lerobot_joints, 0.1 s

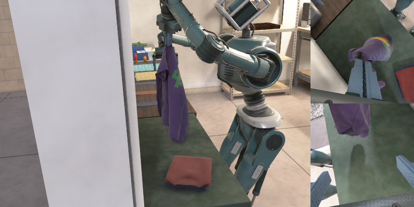R joints 73 79 -56 116 126 -74 -45, 385 -231 1139, 10 70 -71, 99 -14 0, 110. L joints 114 25 -65 83 119 -105 -74, 414 49 1319, 0 -37 -93, -56 77 -31, 2. Torso joints 435. Base. Camera 654 1480 1555, -11 -93 -34, -99 13 -5
{"right_j1.pos": 72.9, "right_j2.pos": 79.5, "right_j3.pos": -56.1, "right_j4.pos": 116.2, "right_j5.pos": 126.4, "right_j6.pos": -74.5, "right_j7.pos": -45.1, "right_grip.pos": 100, "left_j1.pos": 113.7, "left_j2.pos": 25.3, "left_j3.pos": -65.5, "left_j4.pos": 82.7, "left_j5.pos": 119.2, "left_j6.pos": -104.6, "left_j7.pos": -73.7, "left_grip.pos": 2, "t1.pos": 434.6, "forward.pos": 0.0, "left.pos": 0.0, "turn_left.pos": 0.0}

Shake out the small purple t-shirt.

{"right_j1.pos": 73.0, "right_j2.pos": 79.4, "right_j3.pos": -56.0, "right_j4.pos": 116.2, "right_j5.pos": 126.4, "right_j6.pos": -74.6, "right_j7.pos": -45.0, "right_grip.pos": 100, "left_j1.pos": 114.6, "left_j2.pos": 25.2, "left_j3.pos": -67.1, "left_j4.pos": 83.0, "left_j5.pos": 119.0, "left_j6.pos": -104.9, "left_j7.pos": -82.2, "left_grip.pos": 0, "t1.pos": 433.7, "forward.pos": -0.1, "left.pos": 0.1, "turn_left.pos": 0.0}
